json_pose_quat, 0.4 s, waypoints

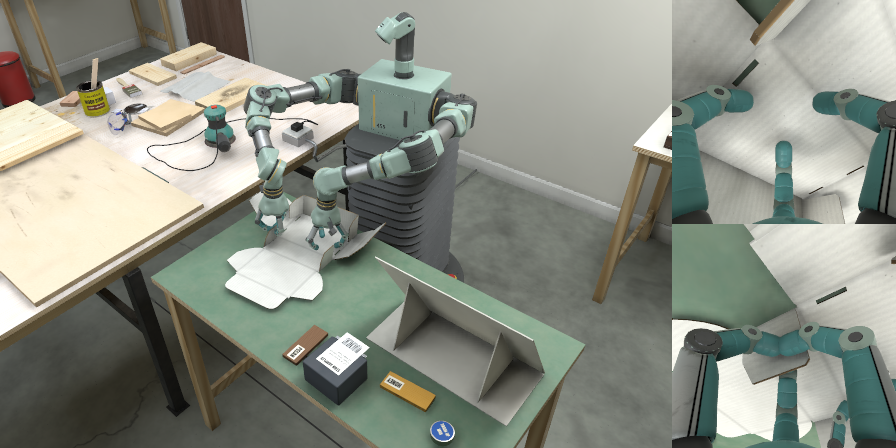R 591 -169 40, 6 -5 -100, -49 87 -7, 0, tips 0 -10 130, 7 -1 128, -3 6 136. L 540 -11 20, 6 -7 -100, 97 -24 7, 59, tips 0 36 138, 33 -19 139, -32 -19 139. Base. Camera 1721 837 1236, -65 -44 -62, -53 85 -4
{"right": {"position": [0.591, -0.169, 0.040], "rotation": [0.021, -0.254, 0.967, -0.030], "gripper": 0.000, "thumb": [0.000, -0.010, 0.130], "index": [0.007, -0.001, 0.128], "middle": [-0.003, 0.006, 0.136]}, "left": {"position": [0.540, -0.011, 0.020], "rotation": [0.044, 0.788, 0.614, 0.002], "gripper": 0.059, "thumb": [0.000, 0.036, 0.138], "index": [0.033, -0.019, 0.139], "middle": [-0.032, -0.019, 0.139]}, "base": [0.000, 0.000, 0.000]}

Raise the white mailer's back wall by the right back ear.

{"right": {"position": [0.589, -0.174, 0.042], "rotation": [0.020, -0.307, 0.951, -0.029], "gripper": 0.013, "thumb": [0.000, 0.004, 0.118], "index": [-0.010, -0.006, 0.113], "middle": [0.022, -0.015, 0.103]}, "left": {"position": [0.538, -0.010, -0.002], "rotation": [0.044, 0.798, 0.602, -0.001], "thumb": [0.000, 0.037, 0.139], "index": [0.032, -0.019, 0.139]}}
